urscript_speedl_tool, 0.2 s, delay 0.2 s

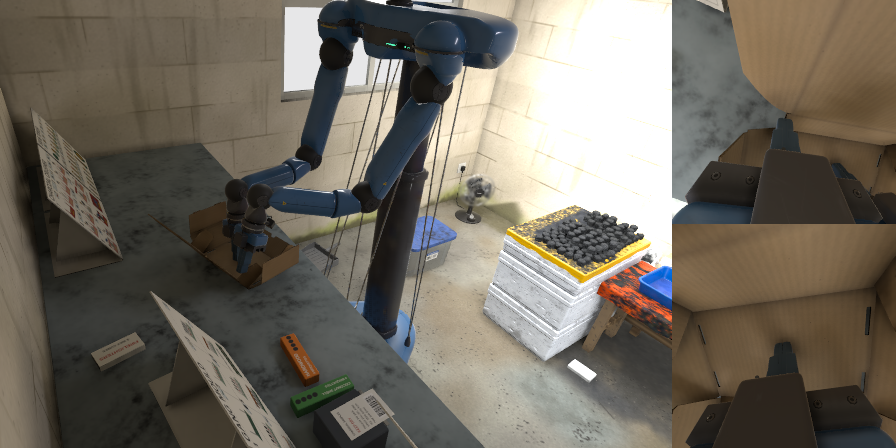R -261 882 1194, 2 97 -25, -78 17 60, 0. L -215 806 1034, -21 94 -25, -76 0 65, 0. Base. Camera 1739, 4 52 85, 100 -8 0

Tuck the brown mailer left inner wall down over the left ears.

speedl(in_tool([0.000, 0.000, 0.000, 0.00, 0.00, 0.00]), a=5) # right
rq_move(241) # right
speedl(in_tool([-0.081, 0.002, -0.007, 0.00, 0.00, 0.00]), a=5) # left
rq_move(255) # left
set_base([0.000, 0.000, 0.00])
